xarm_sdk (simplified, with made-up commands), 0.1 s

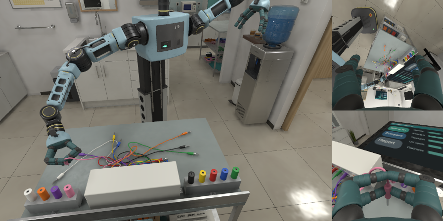R 409 -716 175, 85 -8 -52, -10 -99 -1, 0, tips 19 -5 106, 19 5 106, -19 12 107, -19 -11 107. L 452 225 546, -1 -40 -91, 100 -3 0, 112, tips 19 66 131, 19 -66 131, -19 -66 131, -19 66 131. Base. Camera 991 -684 734, -66 49 -57, 60 80 -1
right.set_servo_cartesian([409.2, -716.5, 174.9, -178.9, -58.4, -6.9])
right.set_gripper_position(0)
right.move_thumb(18.6, -5.0, 106.1)
right.move_index(18.6, 4.7, 106.0)
right.move_middle(-18.6, 11.5, 106.9)
right.move_ring(-18.6, -10.6, 106.9)
left.set_servo_cartesian([452.2, 225.4, 545.7, -179.9, 23.9, 88.3])
left.set_gripper_position(850)
left.move_thumb(18.6, 66.1, 131.0)
left.move_index(18.6, -66.1, 131.0)
left.move_middle(-18.6, -66.1, 131.0)
left.move_ring(-18.6, 66.1, 131.0)
base.move(0.0, 0.0, 0.0)

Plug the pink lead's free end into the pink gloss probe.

right.set_servo_cartesian([430.3, -733.1, 212.9, -185.2, -72.7, -17.7])
right.move_thumb(18.6, 8.9, 92.2)
right.move_index(18.6, -15.6, 83.6)
right.move_middle(-18.6, -10.7, 83.6)
right.move_ring(-18.6, 11.8, 83.6)
left.set_servo_cartesian([451.9, 225.6, 545.7, -180.0, 23.9, 88.3])
base.move(0.0, -0.1, 0.0)
